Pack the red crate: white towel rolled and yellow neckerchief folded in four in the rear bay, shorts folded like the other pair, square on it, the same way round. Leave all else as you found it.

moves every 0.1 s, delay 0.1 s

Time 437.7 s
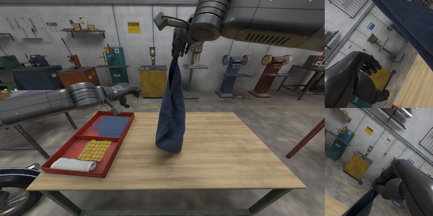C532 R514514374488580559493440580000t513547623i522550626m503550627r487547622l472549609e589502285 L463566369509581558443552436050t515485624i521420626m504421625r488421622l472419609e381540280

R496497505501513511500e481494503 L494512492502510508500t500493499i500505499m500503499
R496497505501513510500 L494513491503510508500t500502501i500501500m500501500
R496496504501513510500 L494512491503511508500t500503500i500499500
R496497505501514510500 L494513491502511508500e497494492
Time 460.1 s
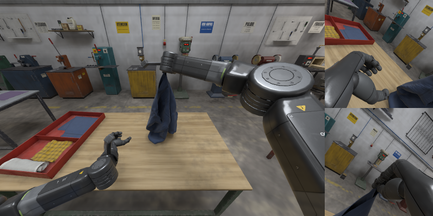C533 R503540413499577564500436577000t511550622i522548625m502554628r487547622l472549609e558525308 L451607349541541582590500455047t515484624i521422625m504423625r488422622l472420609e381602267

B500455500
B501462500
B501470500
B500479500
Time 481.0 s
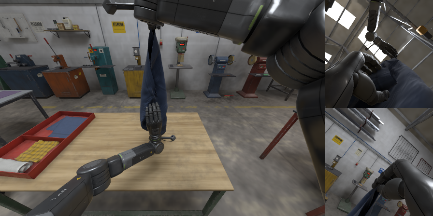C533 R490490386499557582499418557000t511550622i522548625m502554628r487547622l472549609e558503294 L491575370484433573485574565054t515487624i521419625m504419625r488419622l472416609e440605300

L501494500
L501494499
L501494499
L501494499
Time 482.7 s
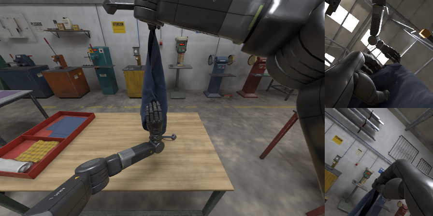C533 R490490386499557582499418557000t511550622i522548625m502554628r487547622l472549609e558503294 L492571366484429569484571569054t515487624i521419625m504419625r488419622l472416609e438604300

L501499489503500501500
L501499490503500501500
L500499493
L500498496501500500500
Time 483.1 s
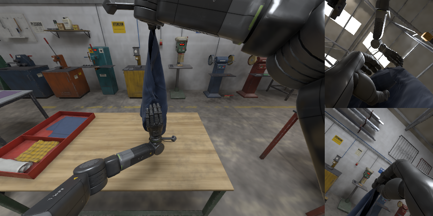C533 R490490386499557582499418557000t511550622i522548625m502554628r487547622l472549609e558503294 L493572362485426566483568572054t515487624i521419625m504419625r488419622l472416609e437605300

hold
L501499499
L501499499
hold
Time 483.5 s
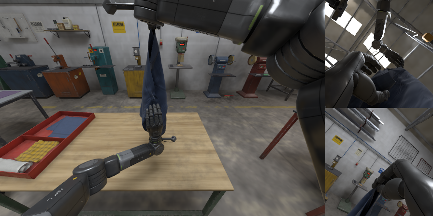C533 R490490386499557582499418557000t511550622i522548625m502554628r487547622l472549609e558503294 L493571362485426566483567572054t515487624i521419625m504419625r488419622l472416609e436605300

hold
hold
hold
hold
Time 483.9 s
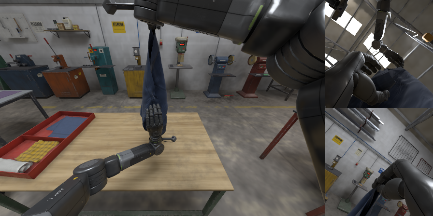C533 R490490386499557582499418557000t511550622i522548625m502554628r487547622l472549609e558503294 L493571362485426565483567572054t515487624i521419625m504419625r488419622l472416609e436605300

hold
hold
hold
hold
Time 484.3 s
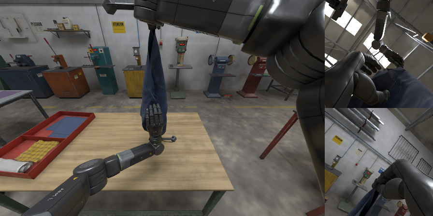C533 R490490386499557582499418557000t511550622i522548625m502554628r487547622l472549609e558503294 L493571362485426566483567572054t515487624i521419625m504419625r488419622l472416609e437605300

hold
hold
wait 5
L501496499496500499500
L501494499492500498500
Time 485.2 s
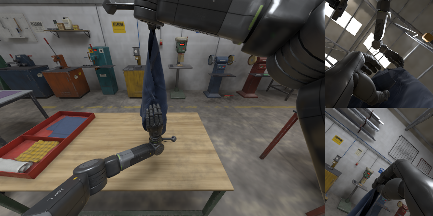C533 R490490386499557582499418557000t511550622i522548625m502554628r487547622l472549609e558503294 L493571362485426566483567572054t515487624i521419625m504419625r488419622l472416609e437605300

L501493498489500497500
L501494498489500498500
L501494499489500498500
L501494499490500498500
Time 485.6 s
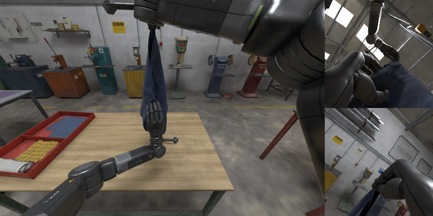C533 R490490386499557582499418557000t511550622i522548625m502554628r487547622l472549609e558503294 L493570362483437576486578561054t515487624i521419625m504419625r488419622l472416609e433606298

L501495499493500498500
hold
hold
hold
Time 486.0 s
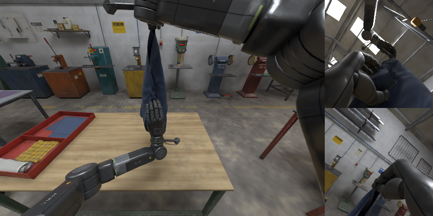C532 R490490386499557582499418557000t511550622i522548625m502554628r487547622l472549609e558503294 L493569363481444581487583554054t515487624i521419625m504419625r488419622l472416609e431607297

Lt500497500i500501500m500501500r500501500l500501500
Lt500492500i500507500m500507500r500507500l500507500
Lt500487500i500512500m500512500r500512500l500512500
Lt500489500i500512500m500512500r500512500l500512500
Lt501489498i500505499m500502499r500505500l501505500
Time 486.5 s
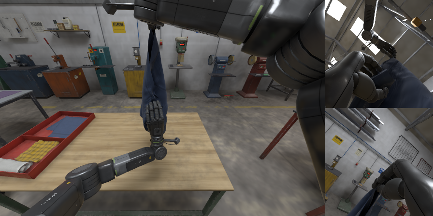C533 R490490386499557582499418557000t511550622i522548625m502554628r487547622l472549609e558503294 L493569363482444581487583555040t515480624i521426625m504426625r488425622l472423609e431607297

Lt503474492i499513497m500506498r500504500l501505500
Lt504463484i499519493m500510496r500504500l500504500
Lt503473488i500516495m500510497r500504500l500504500
L500498498t501489496i500510497m500506499r500505500l500505500
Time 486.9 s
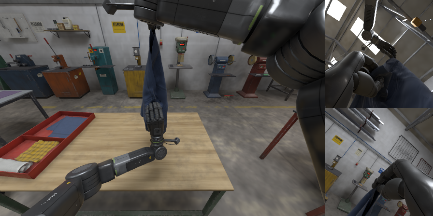C533 R490490386499557582499418557000t511550622i522548625m502554628r487547622l472549609e558503294 L493569363482444581487583555000t517452617i520439623m504438622r488434622l472432609e431607297

Lt500498501i500508499m500502501r500505500l500505500
Lt499504503i500506499m500501501r500504500l500504500
Lt499506503i500505499r500504500l500504500
L501498498t499507503i500503499m500501500r500503500l500503500
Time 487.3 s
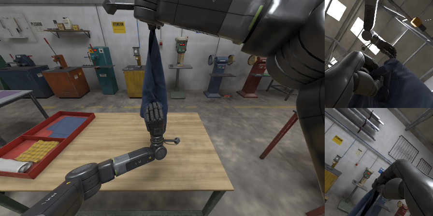C533 R490490386499557582499418557000t511550622i522548625m502554628r487547622l472549609e558503294 L493568362482444581487583555000t517453619i521439625m504439624r488439622l472437609e431607297

Lt499507503i500501500m500500501
Lt500506502i500499501m500499501
Lr500501500l500501500
Lt500503501
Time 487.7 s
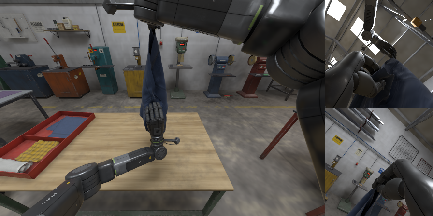C533 R490490386499557582499418557000t511550622i522548625m502554628r487547622l472549609e558503294 L493568362481444581487583555008t515462623i521441624m504439625r488442622l472440609e431607297

Lr500501500
Lt500502501i500499500
hold
hold
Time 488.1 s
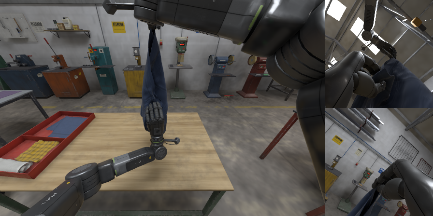C533 R490490386499557582499418557000t511550622i522548625m502554628r487547622l472549609e558503294 L493568362482444581487583555012t515466624i521439625m504439625r488443622l472441609e431607297

hold
hold
hold
hold
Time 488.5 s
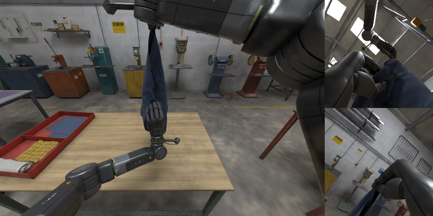C533 R490490386499557582499418557000t511550622i522548625m502554628r487547622l472549609e558503294 L493568362482444581487583555013t515466624i521439625m504439625r488443622l472441609e431607297

hold
Lt500501500
hold
hold
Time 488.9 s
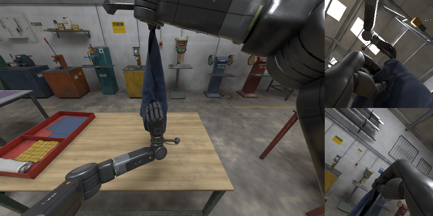C533 R490490386499557582499418557000t511550622i522548625m502554628r487547622l472549609e558503294 L493568362482444581487583555014t515467624i521439625m504439625r488443622l472441609e431607297

hold
hold
hold
hold
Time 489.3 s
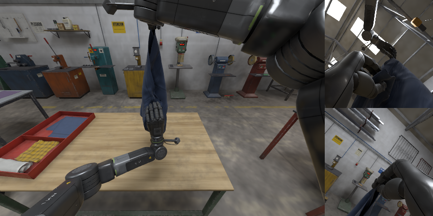C533 R490490386499557582499418557000t511550622i522548625m502554628r487547622l472549609e558503294 L493568362482444581487583555014t515468624i521439625m504439625r488443622l472441609e431607297

hold
hold
hold
hold
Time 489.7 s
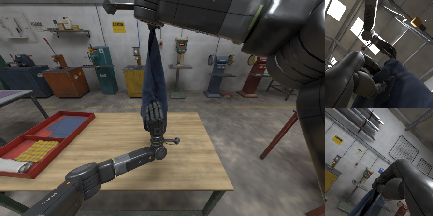C533 R490490386499557582499418557000t511550622i522548625m502554628r487547622l472549609e558503294 L493568362482444581487583555014t515468624i521439625m504439625r488443622l472441609e431607297

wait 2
Lt501491498i500504499m500502500
Lt502478492i499511496m500506498
Lt504466483i499518493m500509496
Lt504468481i499518492m500509496r500501500l500501500
hold
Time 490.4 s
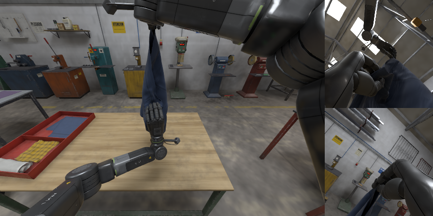C533 R490490386499557582499418557000t511550622i522548625m502554628r487547622l472549609e558503294 L493568362482444581487583555000t516458622i521443624m504443623r488443622l472441609e431607297

Lt504469482i499519492m501508497r500502500l500502500
Li498520492r500502500
Lt503469482m501509497r500502500l500502500
Lm500510496r500502500l500502500
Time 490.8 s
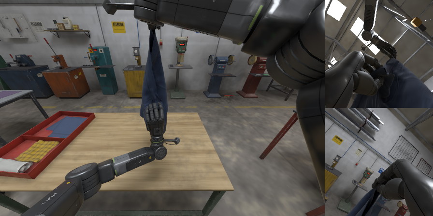C533 R490490386499557582499418557000t511550622i522548625m502554628r487547622l472549609e558503294 L493568362482444581487583555000t517453620i528443624m505444624r488445622l472443609e431607297

Li492520491r500502500l500502500
Li493521491r500502500l501502500
Lt504472482m501511495
Lt505473483l500501500
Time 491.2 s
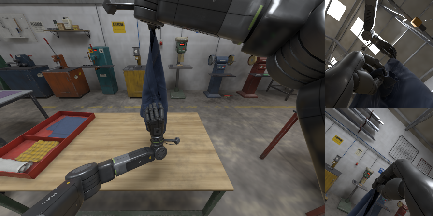C533 R490490386499557582499418557000t511550622i522548625m502554628r487547622l472549609e558503294 L493568362482444581487583555000t515451620i527444625m503444624r488448622l472445609e431607297

Li499524489r500501500l500501500
hold
hold
Lt507474484m502514493
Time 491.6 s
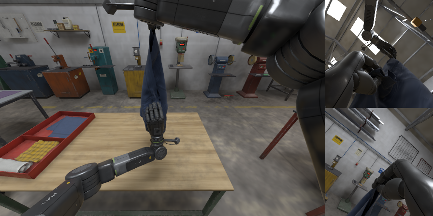C533 R490490386499557582499418557000t511550622i522548625m502554628r487547622l472549609e558503294 L493568362482444581487583555000t513450619i524442625m503442626r488449622l472447609e431607297

R503499498 L497497499497500500500m501514493
R507501498 L492493498491501501500
R511503497499500500500 L487489498486502501500
R511503497 L485487498484503501500r500501500l500501500
